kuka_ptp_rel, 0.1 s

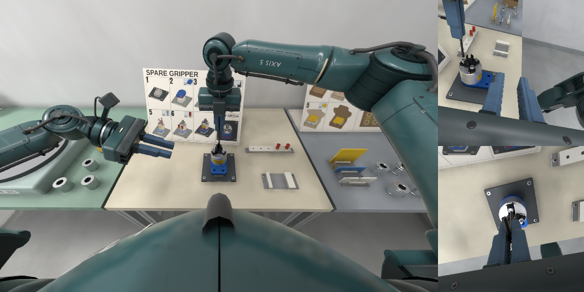R joints 98 13 -91 84 -82 91 -108, 468 -1 1038, -1 1 -100, -2 -100 -1, 4. L joints 52 75 -59 124 -42 50 -68, 350 131 1062, -2 -92 -39, -100 2 0, 20. Torso joints 419. Base. Head 0 48. Camera 108 0 1345, 67 0 -74, 0 -100 0

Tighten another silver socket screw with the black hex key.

R: PTP_REL {A1 -0.27, A2 0.09, A3 -0.10, A4 0.14, A5 -0.20, A6 -0.33, A7 0.89}
R: GRIP(0.0)
L: PTP_REL {A1 0.03, A2 -0.02, A3 -0.01, A4 0.03, A5 -0.05, A6 -0.02, A7 0.06}
